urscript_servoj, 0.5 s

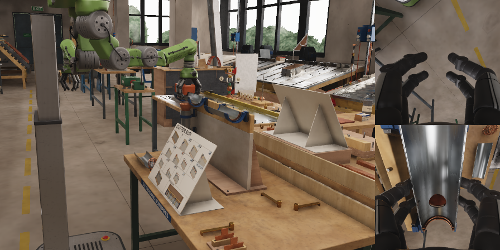R joints -25 35 44 25 132 131 -23, 605 45 364, 0 0 -100, -100 0 0, 67, tips 18 -43 146, 18 40 146, -18 40 146, -18 -42 146. L joints 97 -23 86 51 116 152 -16, 32 591 352, 0 0 -100, -82 57 0, 33, tips 19 24 146, 18 -25 147, -18 -24 147, -18 24 147. Torso joints 822. Base. Camera -137 -1767 647, 37 90 -22, 93 -37 2
servoj([-0.4306, 0.6195, 0.7659, 0.4361, 2.3115, 2.2867, -0.3993]) # right
rq_move(120) # right
set_thumb([0.018, -0.043, 0.146]) # right
set_index([0.018, 0.040, 0.146]) # right
set_middle([-0.018, 0.040, 0.146]) # right
set_ring([-0.018, -0.042, 0.146]) # right
servoj([1.6955, -0.3958, 1.5080, 0.8838, 2.0276, 2.6558, -0.2762]) # left
rq_move(188) # left
set_thumb([0.019, 0.024, 0.146]) # left
set_index([0.018, -0.025, 0.147]) # left
set_middle([-0.018, -0.024, 0.147]) # left
set_ring([-0.018, 0.024, 0.147]) # left
set_torso([0.822])
set_base([0.000, 0.000, 0.0000])

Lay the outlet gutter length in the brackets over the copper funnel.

servoj([-0.4299, 0.6171, 0.7362, 0.4508, 2.3316, 2.2558, -0.3801]) # right
rq_move(149) # right
set_thumb([0.018, -0.035, 0.146]) # right
set_index([0.018, 0.022, 0.143]) # right
set_middle([-0.018, 0.022, 0.143]) # right
set_ring([-0.018, -0.020, 0.143]) # right
servoj([1.6955, -0.3968, 1.5084, 0.8843, 2.0274, 2.6558, -0.2762]) # left
set_index([0.018, -0.026, 0.147]) # left
set_middle([-0.018, -0.023, 0.146]) # left
set_base([0.000, 0.000, -0.0001])
